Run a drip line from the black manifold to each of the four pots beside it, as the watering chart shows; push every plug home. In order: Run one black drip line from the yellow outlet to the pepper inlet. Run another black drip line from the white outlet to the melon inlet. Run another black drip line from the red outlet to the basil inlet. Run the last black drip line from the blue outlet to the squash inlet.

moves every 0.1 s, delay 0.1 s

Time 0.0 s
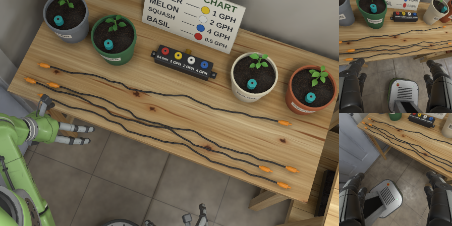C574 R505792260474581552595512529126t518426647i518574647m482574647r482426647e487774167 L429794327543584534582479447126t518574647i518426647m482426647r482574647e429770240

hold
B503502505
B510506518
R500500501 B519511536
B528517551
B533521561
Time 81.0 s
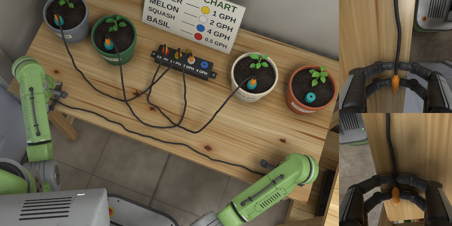C574 R588858295500600500546500589004t519489631i518509631m482515630r482486630e526811253 L398858366501600501465501406004t519511631i518491631m482485631r482515630e408814292

R499502499t500504500i500495500 Lt500496500i500506500
Rt500503497i500494496m500495497r500505498 Lt500497497i500507496m500507497r500494497
Rt500511492i500482488m500482490r500517491 Lt500489491i500518486m500518489r500482489
Rt500518486i500473478m500473481r500526482 Lt500482485i500527476m500527480r500473480
Rt500520485i500471476m500472479r500527479 Lt500480485i500529475m500528479r500472479
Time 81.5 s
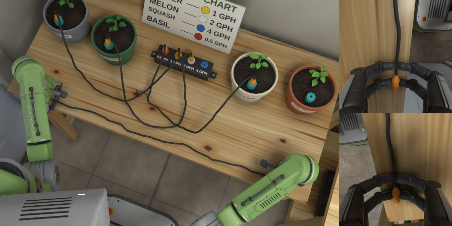C574 R588858295499600500546500589001t519490630i518507630m482513629r482488629e526811253 L398858366501600500465501406001t519510630i518493630m482488629r482513629e408814292

Rm500473480 Lm500527480
Ri500472477r500527480 Li500528477m500526481
hold
Lr500473481
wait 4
R500499499 L500499499
R499494499500500499500 L500494499
R499488499501500498500 L499487499502501501500
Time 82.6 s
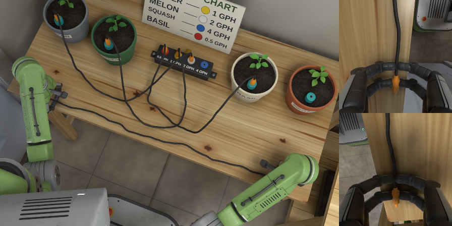C574 R588858295499600500546500589000t519491630i518507629m482512628r482488629e526811253 L398858366501600500465500406000t519509629i518493629m482489628r482513629e408815292

R499481499503500496500 L499480499505501501500
R499477498505500493500 L499477498509500501500
R499478498506500491500 L499478498511499501500
R499483498506500491500 L499483498510500501500
R499490500504500495500 L500490499506500501500
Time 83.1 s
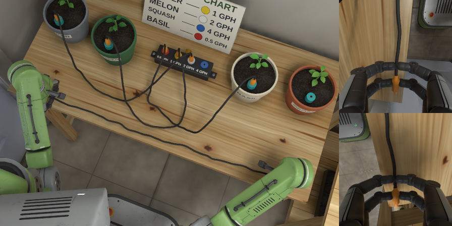C574 R588848295511599508545488588000t519491630i518507629m482512628r482488629e522811250 L398848366499599514465513407000t519509629i518493629m482489628r482513629e408814287

R500497500
hold
hold
hold
hold
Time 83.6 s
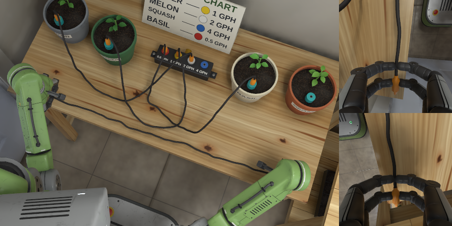C574 R588847295514599510545485588000t519491630i518507629m482512628r482488629e520812248 L398846366498598517464515408000t519509629i518493629m482489628r482513629e409814285

hold
L499500499
hold
hold
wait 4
R499489500500501499500 L501481500501500500500
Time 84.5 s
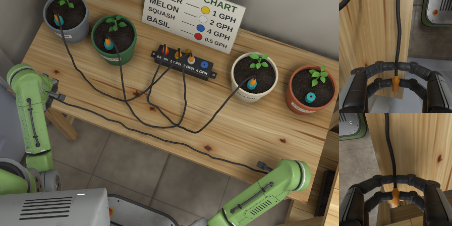C574 R588846295514599510545485588000t519491630i518507629m482512628r482488629e520812248 L397846366498598517465515408000t519509629i518493629m482489628r482513629e409814285

R498479502502501499500 L502460502503500500500
R498474506506503497500 L504446508509500500500
R497475509509505496500 L507441515515499500500
R497477512512506496500 L509443522521498498500
R497481516515507495500 L511447527525498496500
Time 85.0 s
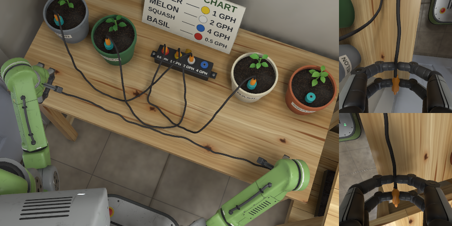C574 R588837298518597517548476585000t519491630i518507629m482512628r482488629e519809248 L400825370498595530465527410000t519509629i518493629m482489628r482513629e409807287

R498483519516508495500 L513446531525498495500
R499484521515508496500 L514444534523498493500
R503481521516508497500 L516444534521500492500
R506480520516507498500 L518446533520502491500
R510479516516507499500 L520448529520503489500
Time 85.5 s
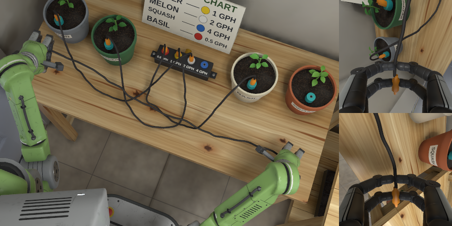C574 R588827309530587539556451567000t519491629i518507629m482512628r482488629e515811246 L407795388505575566473565429000t519509629i518493629m482489628r482513629e408806295

R512480512517507499500 L523450525521505488500t499482487
R514482507517507499500 L529457517519509487500
R516482503517506500500 L535464508517511486500t500482487
R516482501517506500500 L541475501514513485500
R514484501517506501500 L547484495511514484500
